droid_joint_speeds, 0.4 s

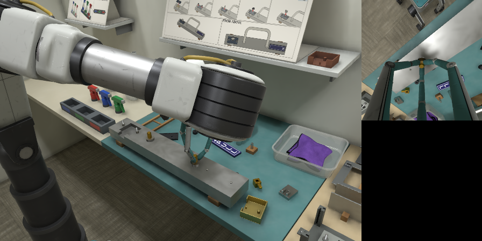R joints 59 70 -88 132 63 -77 44, 393 -291 93, 0 0 -100, 94 35 0, 10, tips 0 -11 198, 10 5 198, -10 6 199. Torso joints 452. Base. Camera -146 -763 672, 61 59 -52, 66 -75 -8

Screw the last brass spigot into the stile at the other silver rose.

[-0.12, 0.00, 0.14, 0.00, 0.00, -0.04, 1.95, 1.00, 0.000, 0.000, 0.000, -0.003, 0.002, 0.000, -0.003, 0.000, 0.000, 0.000, 0.000, 0.000, 0.000]
